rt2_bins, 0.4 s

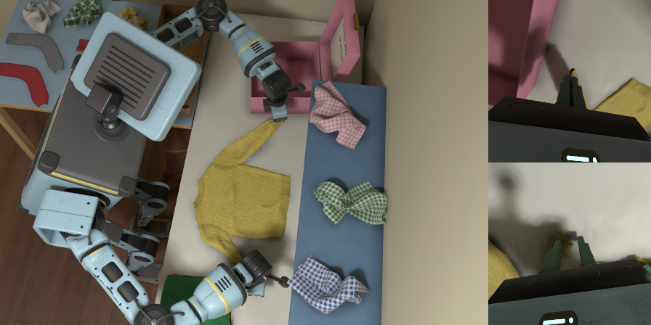R 561 -276 810, 5 1 -100, 3 -100 -1, 30. L 556 285 873, 6 2 -100, 30 -96 -1, 3. Base. Camera 578 -639 2399, -7 43 -90, 99 13 -1

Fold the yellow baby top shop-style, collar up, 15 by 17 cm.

0 121 129 117 127 137 100 185 128 128 128 128 128 128 243 128 128 128
